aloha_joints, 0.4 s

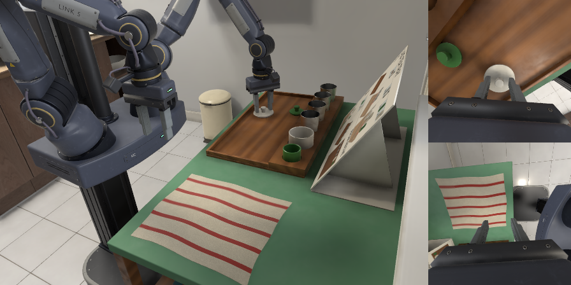R joints -25 14 -7 110 -19 64 -66, 381 -147 219, 0 0 -100, -100 -8 0, 49. L joints 39 27 11 113 -40 37 -39, 367 390 36, 0 0 -100, -65 -76 0, 40. Torso joints 509. Base. Camera 889 -600 571, -53 68 -51, 82 56 -10
[0.676, 0.468, 0.190, 1.976, -0.691, 0.642, -0.674, 0.37, -0.444, 0.244, -0.120, 1.924, -0.339, 1.118, -1.152, 0.45, 0.509, 0.000, 0.000, 0.000]

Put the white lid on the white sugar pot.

[0.677, 0.466, 0.189, 1.979, -0.692, 0.638, -0.674, 0.00, -0.444, 0.244, -0.120, 1.924, -0.339, 1.118, -1.152, 0.45, 0.509, 0.000, 0.000, 0.000]
